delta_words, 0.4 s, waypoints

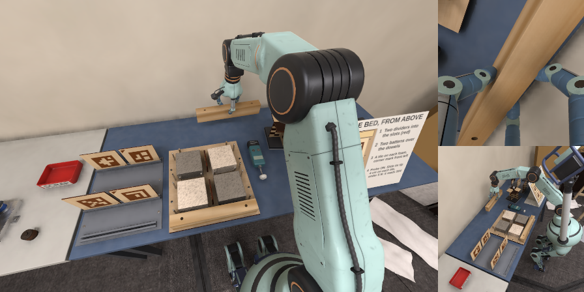R 46 472 587, -3 99 14, -20 -14 97, 48, tips 0 -27 149, 28 19 148, -28 20 148. Base. Head -12 53. Camera 627, 0 79 61, 100 0 0

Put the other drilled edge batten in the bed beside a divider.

R left 103 up 10 near 118 tipnear 2 close 15t500529486i489479493m510480494 E499500
